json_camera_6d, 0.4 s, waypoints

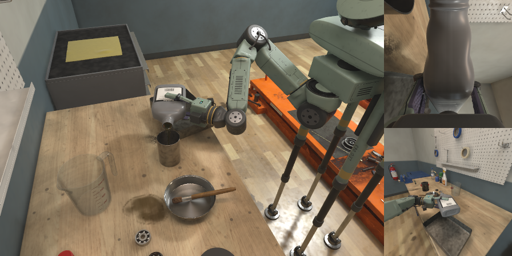R -77 -86 934, -90 -27 33, 0 -77 -64, 56. Camera 674, 0 -77 -64
{"arm": {"position": [-0.077, -0.086, 0.934], "rotation": [-0.431, 0.574, -0.696, -0.001, -0.772, -0.636], "gripper": 0.056}}

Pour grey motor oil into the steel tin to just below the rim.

{"arm": {"position": [-0.077, -0.088, 0.933], "rotation": [-0.431, 0.562, -0.706, 0.004, -0.781, -0.625], "gripper": 0.050}}
